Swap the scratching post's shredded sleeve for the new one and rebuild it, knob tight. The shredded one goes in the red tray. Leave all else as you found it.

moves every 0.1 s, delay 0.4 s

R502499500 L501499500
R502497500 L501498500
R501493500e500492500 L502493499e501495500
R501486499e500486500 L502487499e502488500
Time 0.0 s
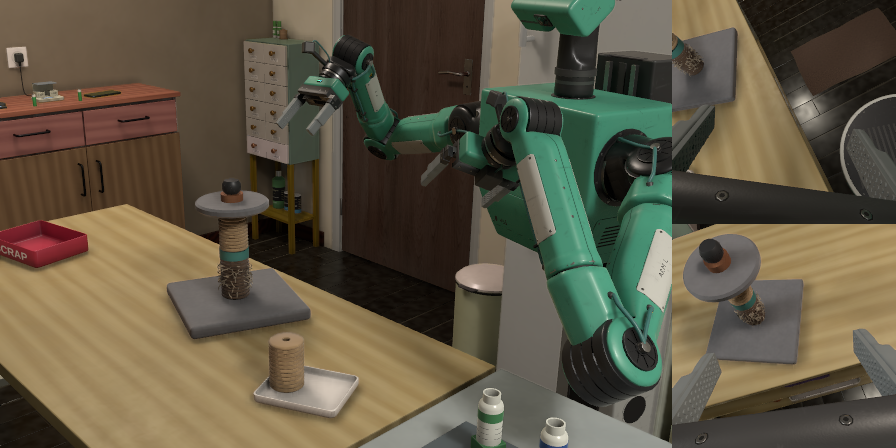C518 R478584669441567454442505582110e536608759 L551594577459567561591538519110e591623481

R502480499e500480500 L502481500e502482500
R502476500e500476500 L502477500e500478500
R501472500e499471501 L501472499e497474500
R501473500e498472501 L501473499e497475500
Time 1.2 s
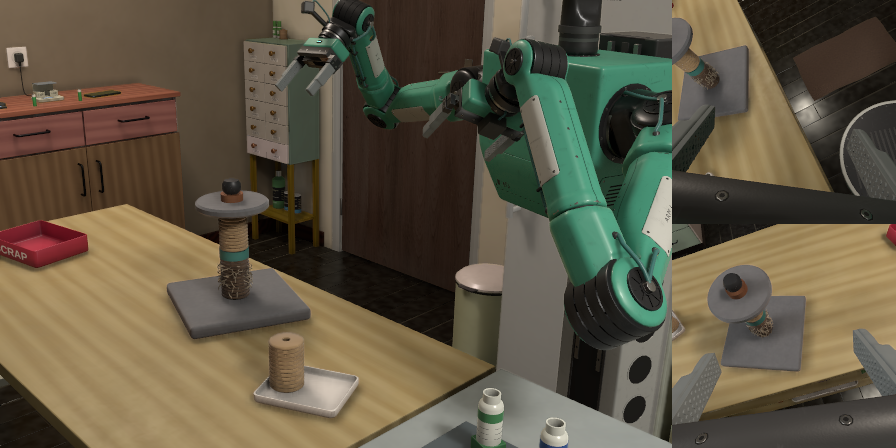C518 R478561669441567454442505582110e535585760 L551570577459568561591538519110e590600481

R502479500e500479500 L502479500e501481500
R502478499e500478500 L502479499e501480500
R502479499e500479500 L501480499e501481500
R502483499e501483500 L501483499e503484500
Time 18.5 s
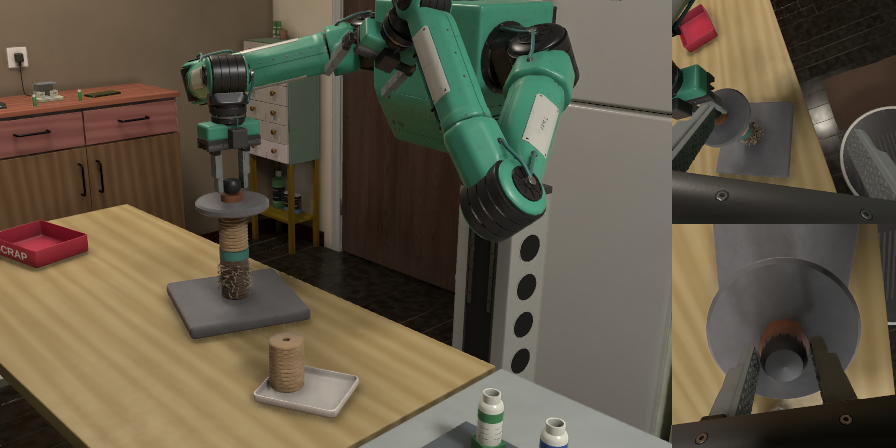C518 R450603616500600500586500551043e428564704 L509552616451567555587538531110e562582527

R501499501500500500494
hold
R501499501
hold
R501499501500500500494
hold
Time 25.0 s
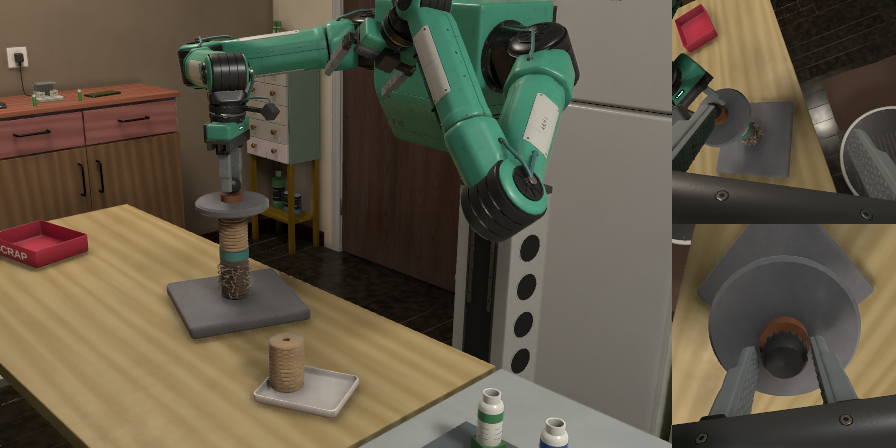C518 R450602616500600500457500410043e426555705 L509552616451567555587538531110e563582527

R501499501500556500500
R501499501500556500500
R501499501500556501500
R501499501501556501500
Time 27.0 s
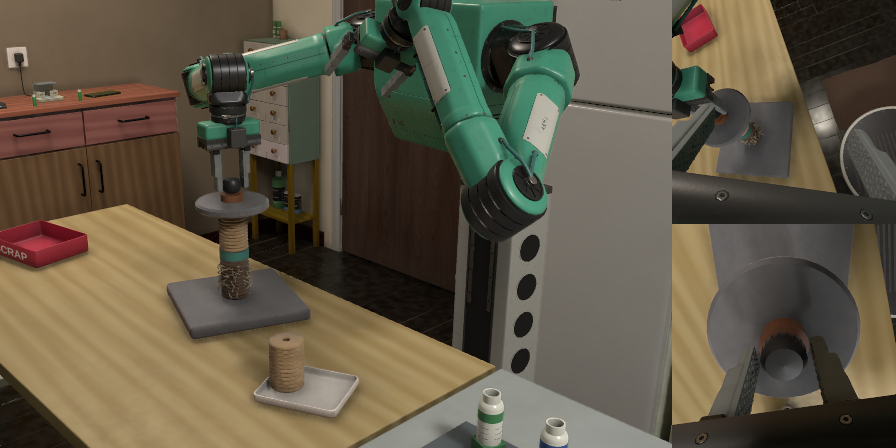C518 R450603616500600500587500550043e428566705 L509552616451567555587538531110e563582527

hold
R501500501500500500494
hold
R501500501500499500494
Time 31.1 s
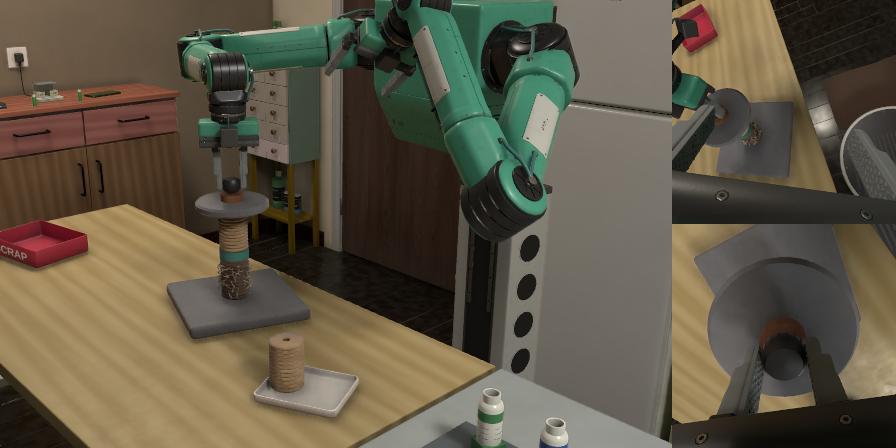C518 R450602616500600500599500514034e425551706 L509552615451567555587538531110e562582527

hold
R501499501500500500510
R501499501500500500508
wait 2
R501499501500502500500
R500499501500513500500
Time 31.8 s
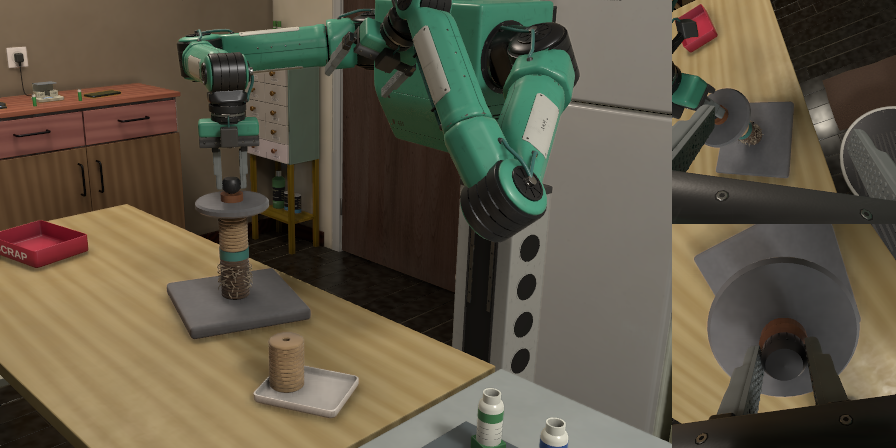C518 R450602616500600500599500514045e425551705 L509552616451567555587538531110e562582527

R500498501500526500500
R501498500500540501500
R501499500501550501500
R501499501501555500500
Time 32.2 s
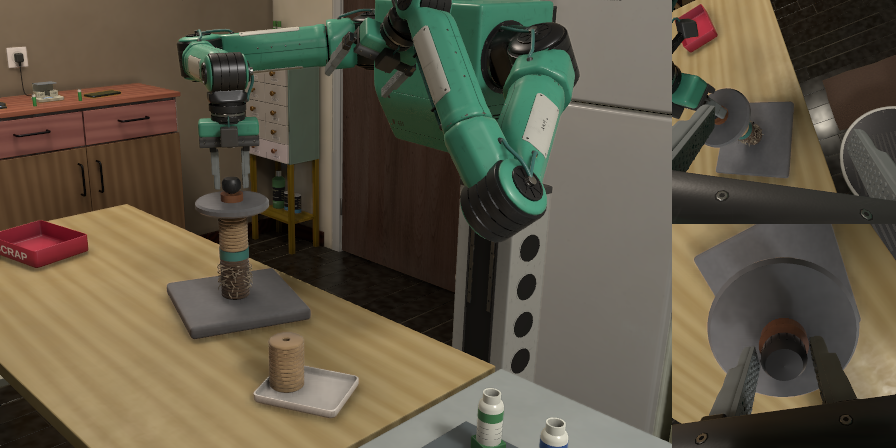C518 R450602616500600500599500511042e425551706 L509552616451567555587538531110e563582527

R501499501500557500500
R501500501500556501500
R501500501500556501500
R501499501500555500500
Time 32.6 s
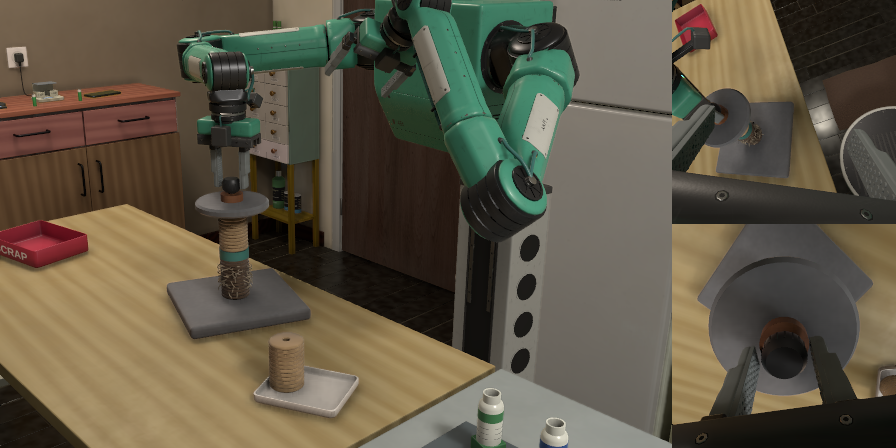C518 R450602616500600500587500450042e426552705 L509552616451567555587538531110e563582527

R501499501500556500500
R500500501500556500500
R501500501500556500500
R501499501500556500500e500501500
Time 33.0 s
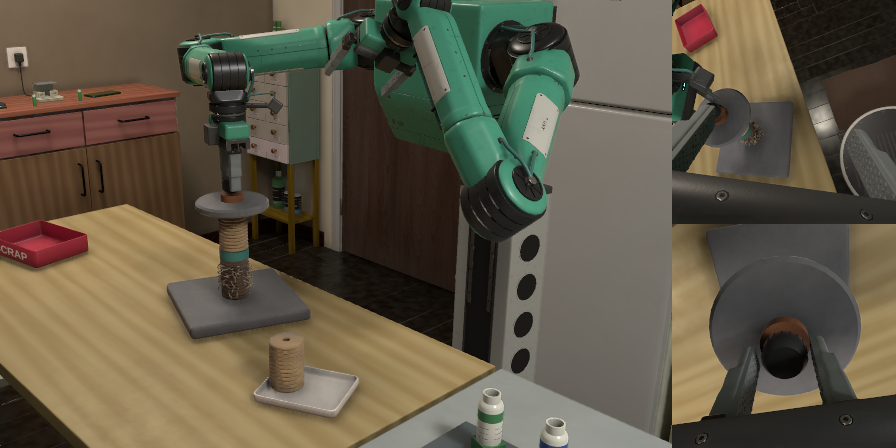C518 R450602616500600500521500402042e426554705 L509552616451567555587538531110e563582527

R501499501501556501500
R501499501501556501500
R501499500500556500500
R501499500500556500500
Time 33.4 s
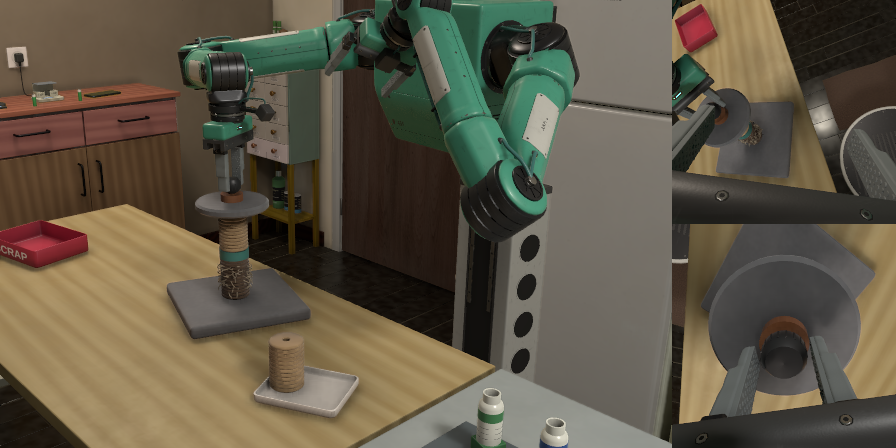C518 R450602616500600500442500418042e426555705 L509552616451567555587538531110e562582527

R500500501500557501500
R501500501500556501500
R501499501500556500500
R501499501501556500500
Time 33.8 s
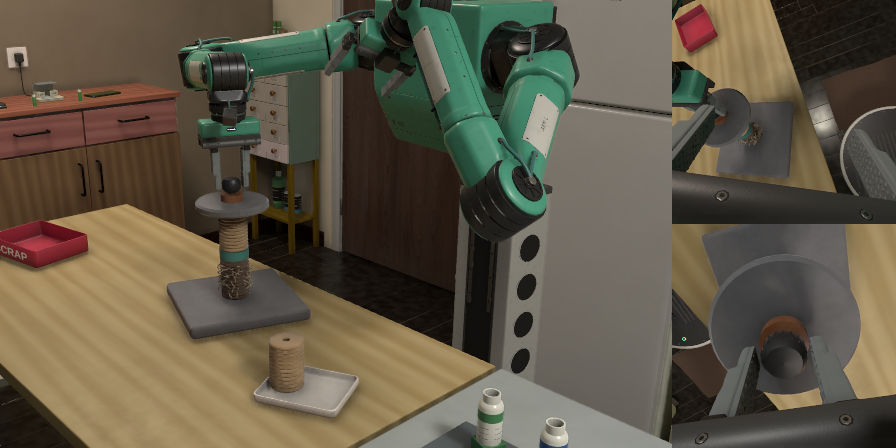C518 R450602616500600500401500487042e426557705 L509552615451567555587538531110e562582527

R501499501501555500500
R501499500500556501500
R501500500500556501500
R501500501501557500500
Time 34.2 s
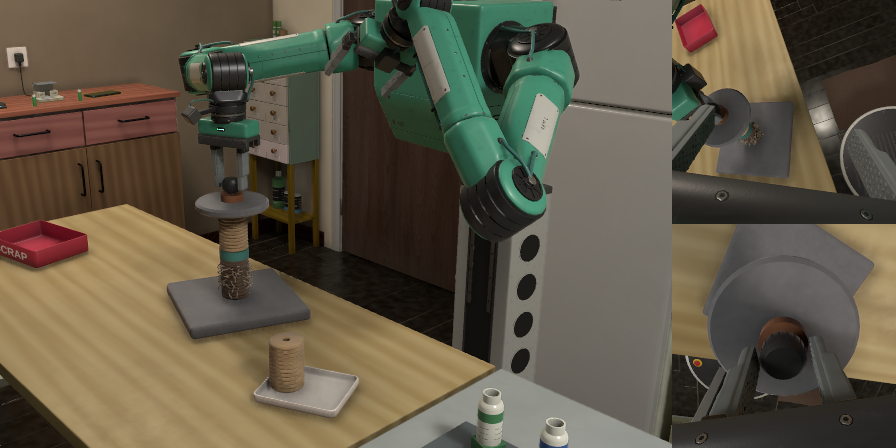C518 R450602616500600500424500565042e427559705 L509552616451567555587538531110e562582527

R501499501501556500500
R501499501500556501500
R501500501500555501500
R501500501500547500500
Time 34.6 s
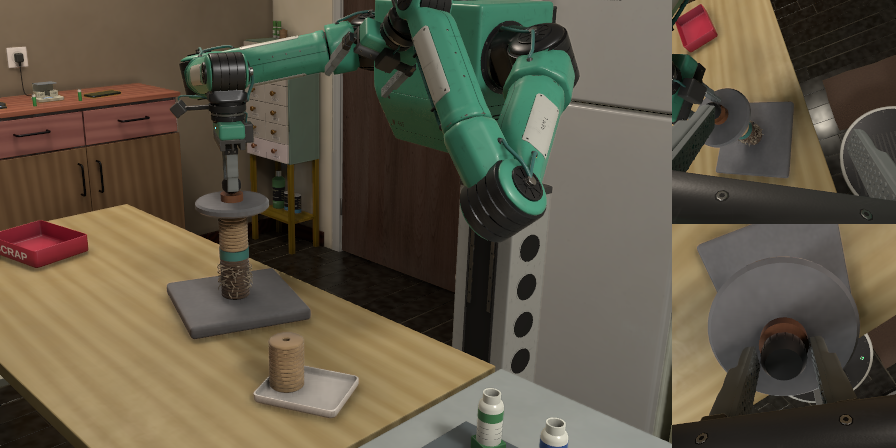C518 R450603616500600500496500600042e427562705 L509552616451567555587538531110e562582527

R501499501500537500500
R501499501500522500500
hold
hold
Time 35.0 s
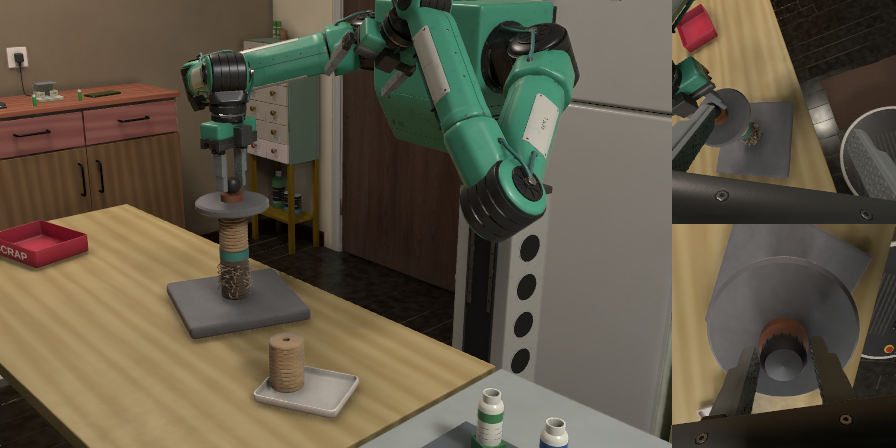C518 R450603616500600500570500571042e428565704 L509552616451567555587538531110e562582527

R500499501500500500494
hold
R501499501500500500494
hold
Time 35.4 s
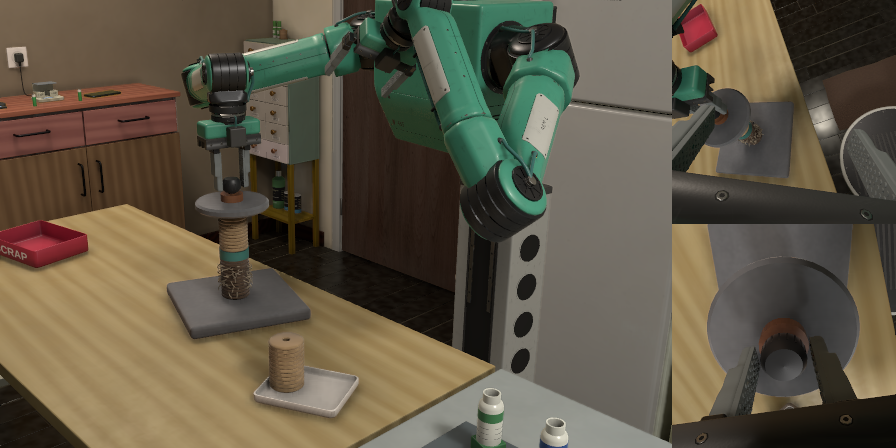C518 R450603616500600500587500550042e428566704 L509552616451567555587538531110e562582527

R501499500500498500494
R501499500500487500500
R501499500500474500494
R501499500500460500500
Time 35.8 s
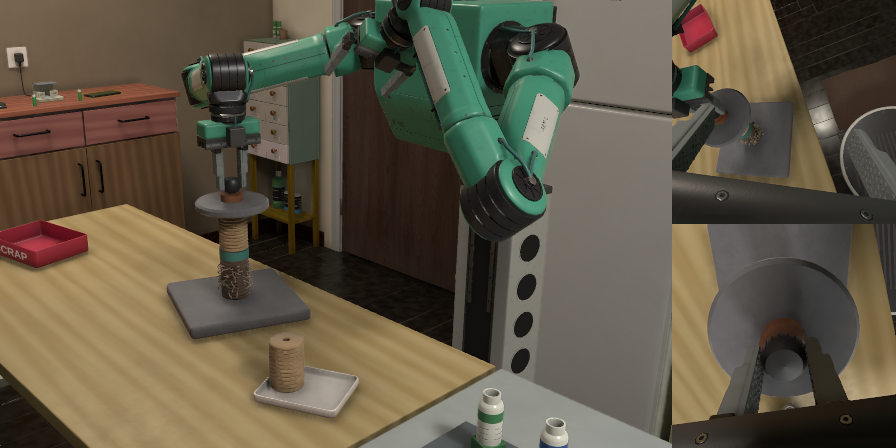C518 R450603616500600500587500549034e428566704 L509552616451567555587538531110e562582527

R501499501500449500500e498491500
R501499501500445500500
R501499501500444500500
R501499501500444499500
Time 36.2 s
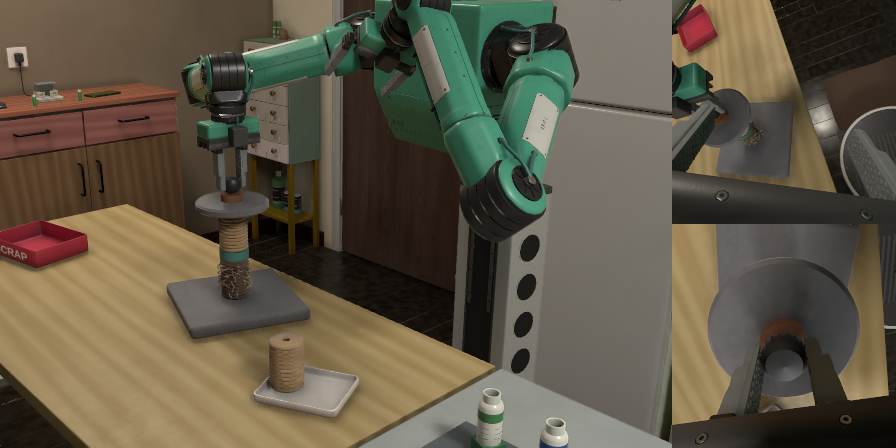C518 R450602616500600500571500571034e428564704 L509552616451567555587538531110e562582527

R501499501500444499500
R501499501499444499500
R501499501500444499500
R501499502500443499500
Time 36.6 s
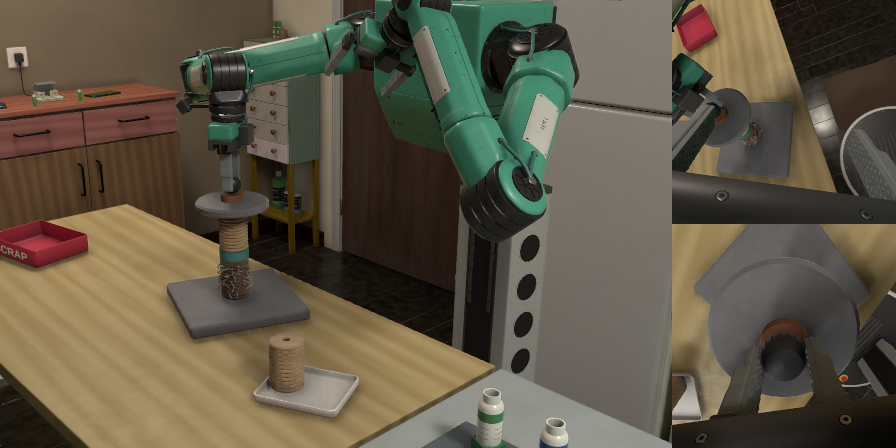C518 R450602616500600500497500600034e427561705 L509552615451567555587538531110e562582527

R501499502500443499500
R501499502500444499500
R501499502500445498500
R501499502500444498500e499492500
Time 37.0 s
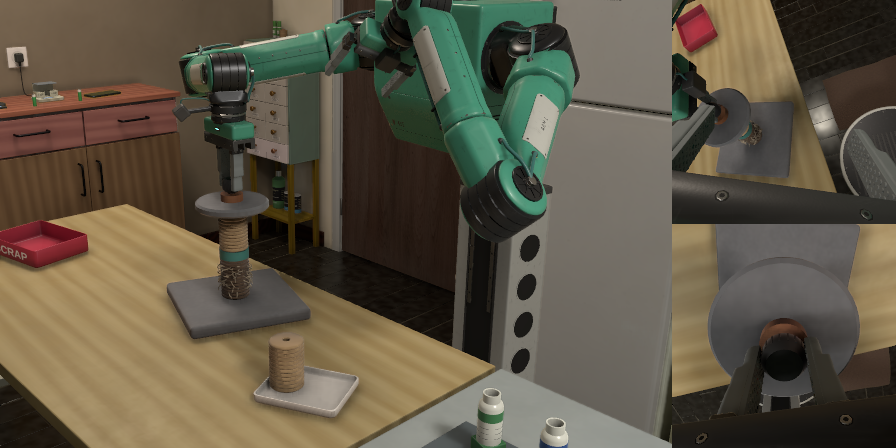C518 R450602616499600500425499566034e427559705 L509552615451567555587538531110e562582527

R501499502500443498500
R500499502501444498500
R500499502501444498500
R500499502501445498500
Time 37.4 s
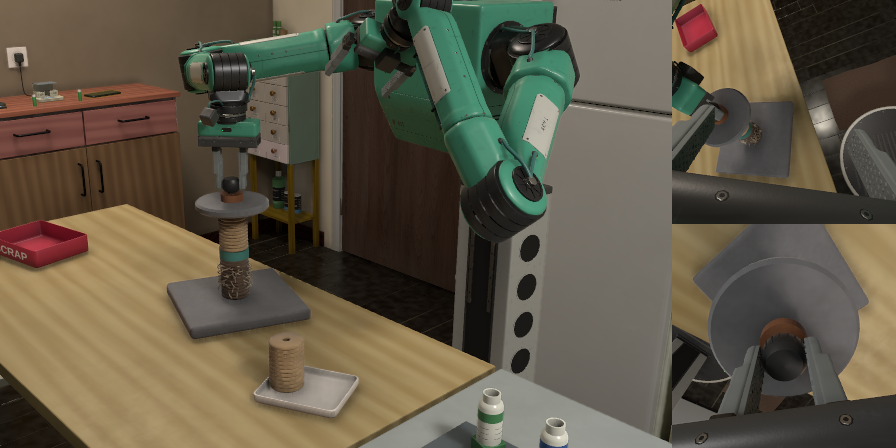C518 R450602615499600500401499489034e426556705 L510552615451567555587538531110e562582527

R500499502501445499500
R500499502501444499500
R500499502501444499500
R499499502501444499500
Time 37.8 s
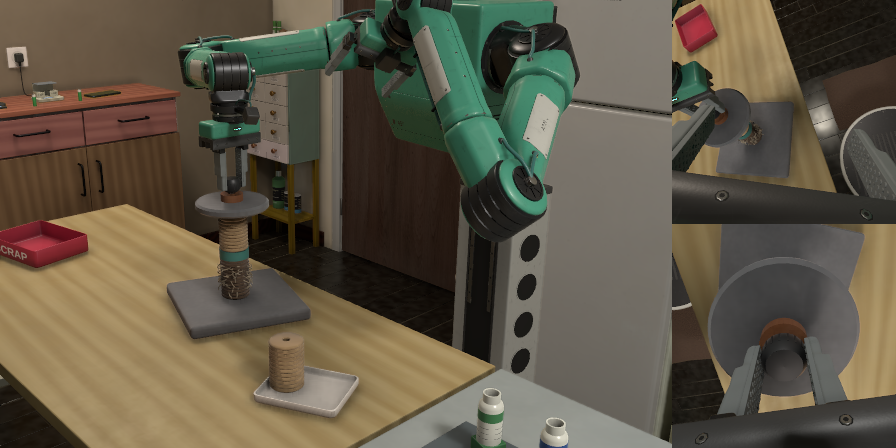C518 R450602616499600499442499419034e426554705 L510552616451567555587538531110e562582527

R499499501501445500500
R499499501501444500500
R500499501500444500500
R500498501500445500500
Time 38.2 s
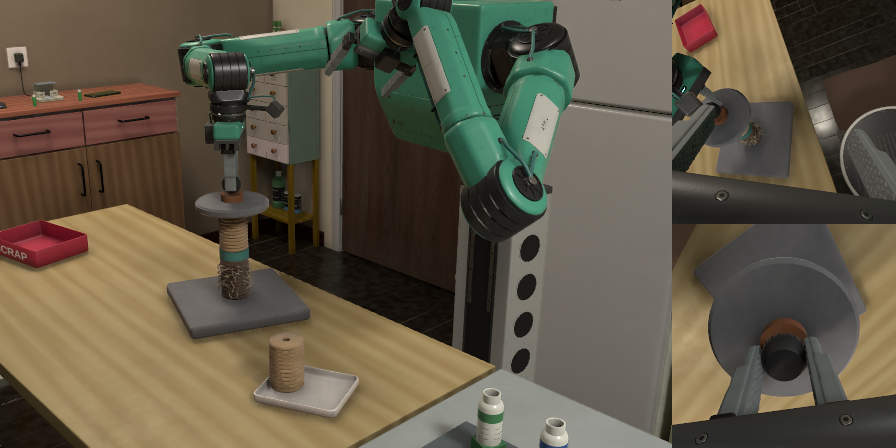C518 R450602616500600499521499402034e426553706 L509552616451567555587538531110e562582527

R500498501500446500500
R500498501500452500500
R500497501500462500500
R500497500500478500500
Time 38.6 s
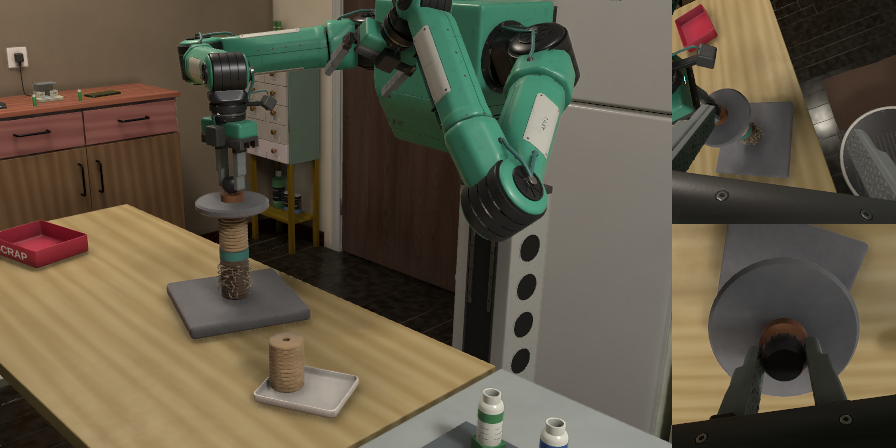C518 R450602616500600500586500449034e426552705 L509552616451567555587538531110e562582527

hold
hold
R500497500500500500500
hold
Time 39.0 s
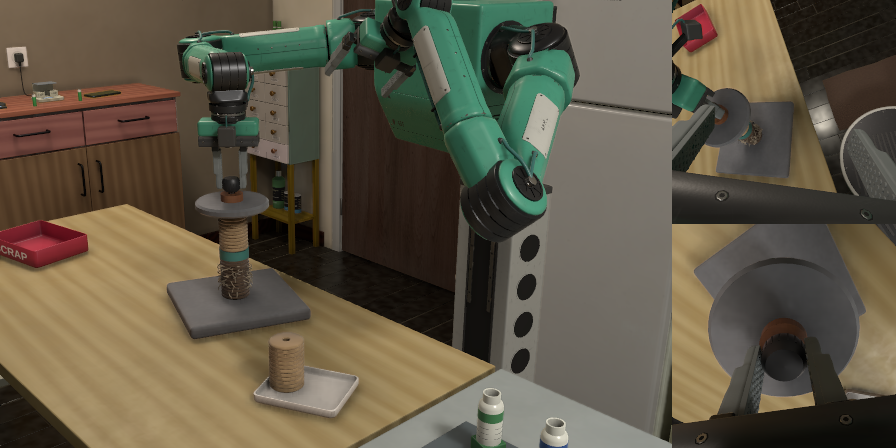C518 R450602616500600500599500510034e426551705 L509552615451567555587538531110e562582527

R501499501
hold
hold
hold
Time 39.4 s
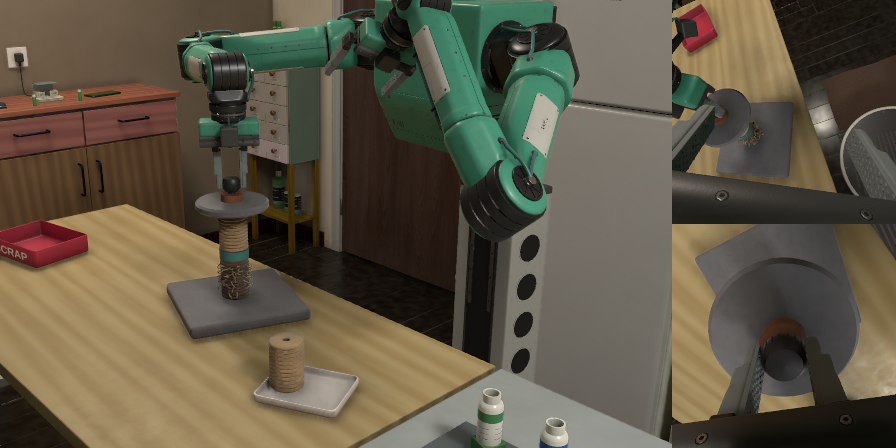C518 R450602616500600500599500514034e426551705 L509552616451567555587538531110e562582527

R501499501500500500510
R501499501500500500509
hold
R501499500500510500500
R500498500500524500500
R500498501500539500500
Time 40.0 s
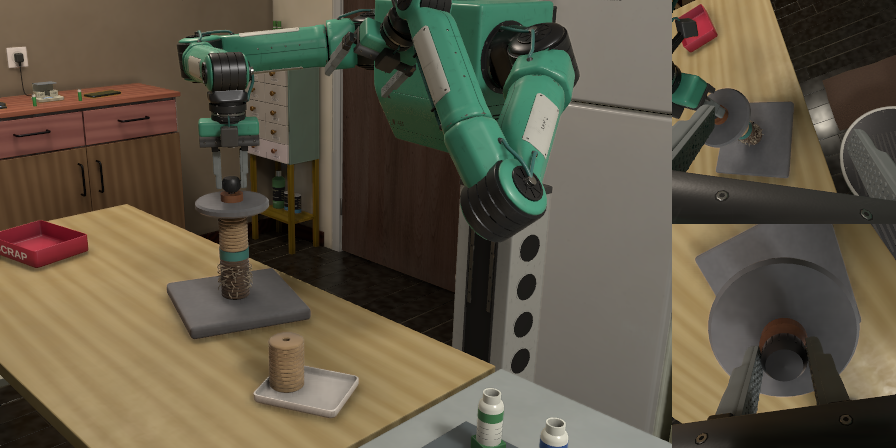C518 R450602616500600500599500514044e426551705 L509552616451567555587538531110e562582527

R501498501500549500500
R501499501500554500500
R501500501500556500500
R501500501501556500500
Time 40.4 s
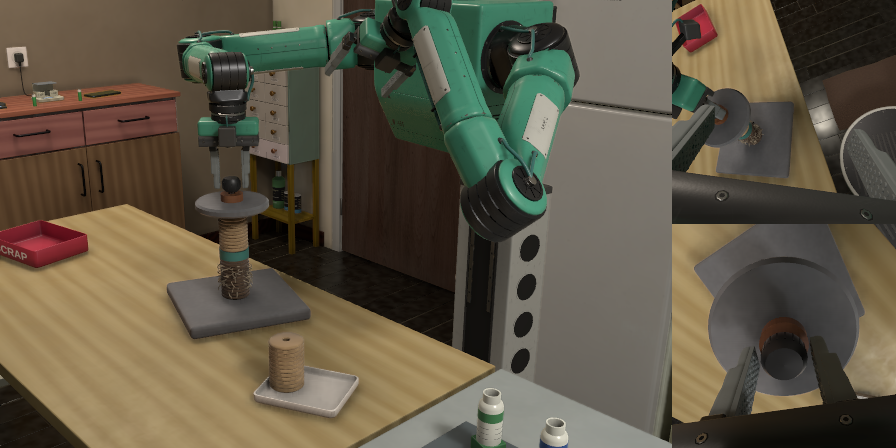C518 R450602616500600500600500490043e426552705 L509552616451567555587538531110e562582527

R501499501501556501500
R501499500500557501500
R501499500500556500500
R501499501500556500500
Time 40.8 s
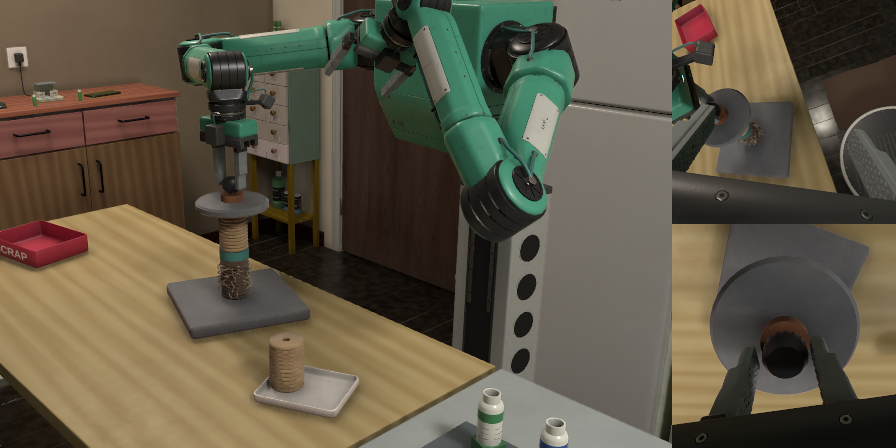C518 R450602616500600500563500422043e426553705 L509552616451567555587538531110e562582527

R501500501500556500500
R501500501500555501500
R501499501501556501500
R501499501500556500500
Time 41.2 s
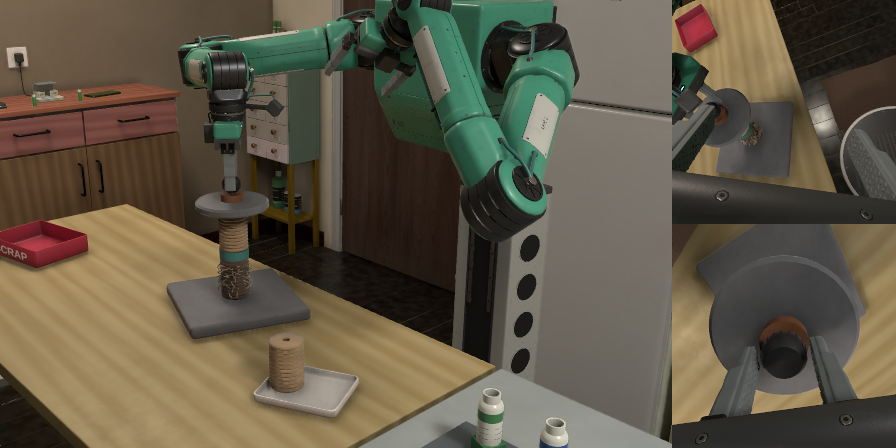C518 R450602616500600500484500401043e426555705 L509552616451567555587538531110e562582527

R501499501500557500500e500501500
R501500501500557500500
R501499500500555501500
R501499501501556501500
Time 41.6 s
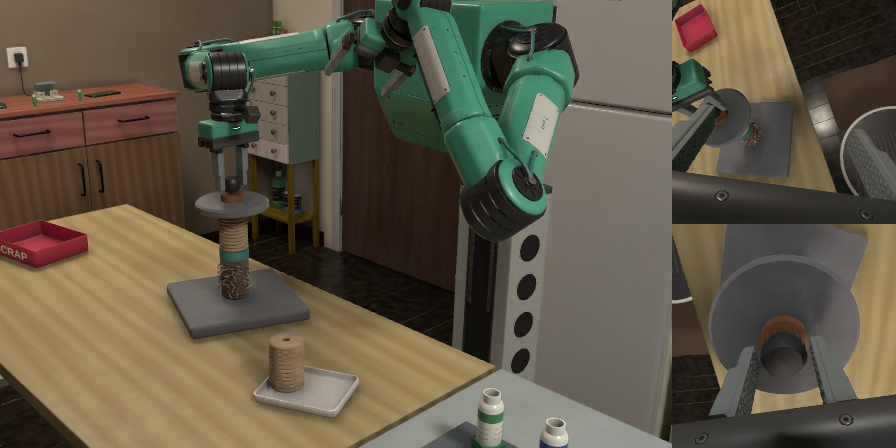C518 R450602616500600500417500445043e426557705 L509552616451567555587538531110e562582527

R501499501501556500500
R501500500500557500500
R501499500500556501500
R501499501500556501500
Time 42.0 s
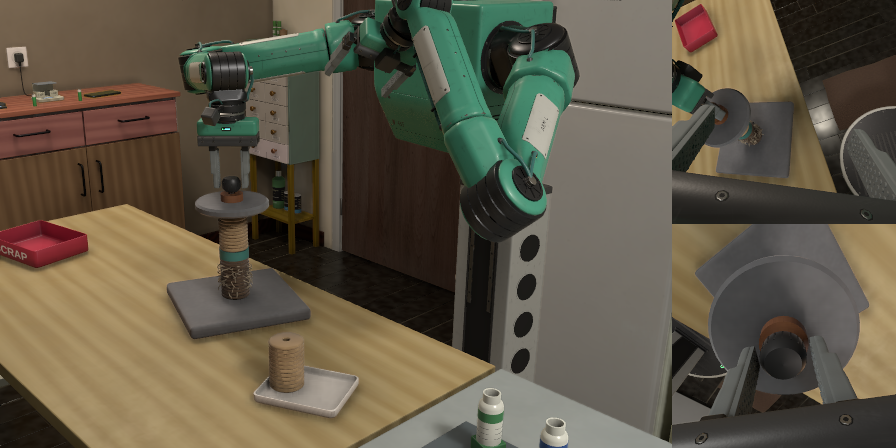C518 R450602616500600500403500524043e426558705 L509552616451567555587538531110e562582527

R501500501500556500500
R501500501500555500500
R501499501501555500500
R501499501501556500500
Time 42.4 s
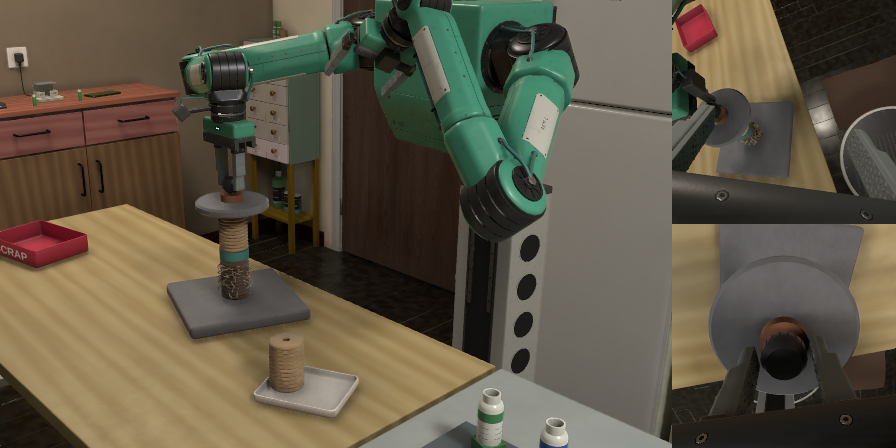C518 R450602616500600500453500588043e427561705 L509552616451567555587538531110e562582527

R500499501501556501500
R500500501500550501500
R501500501500540500500
R501499501500525500500
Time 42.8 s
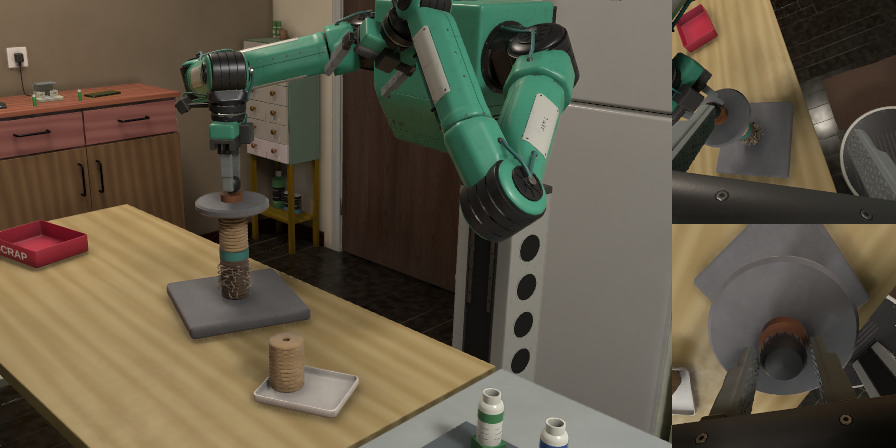C518 R450602616500600500533500594043e428564704 L509552616451567555587538531110e562582527

hold
hold
R501499501500500500494
hold
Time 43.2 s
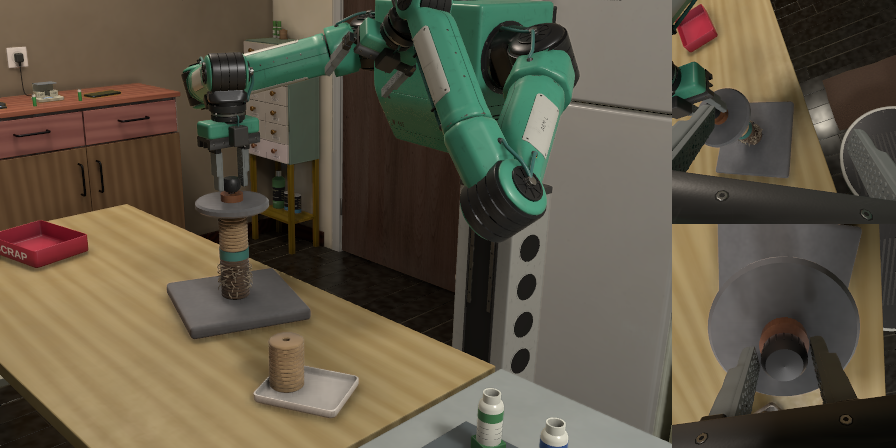C518 R450602616500600500585500553043e428567704 L509552616451567555587538531110e562582527

R501499501500500500494
hold
R501499501500500500494
hold
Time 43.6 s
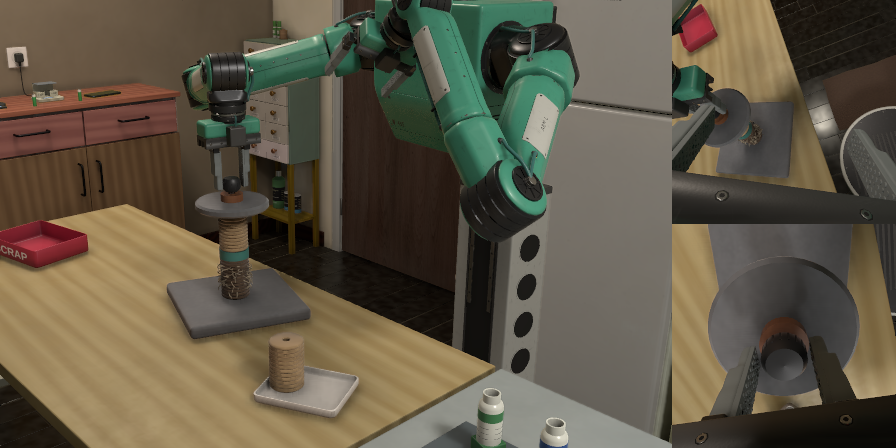C518 R450602616500600500587500549037e428567704 L509552616451567555587538531110e562582527

R501499501500499500494
R501499501500490500500
R501499501500476500500
R501499501500462500500
R501499501500451500500
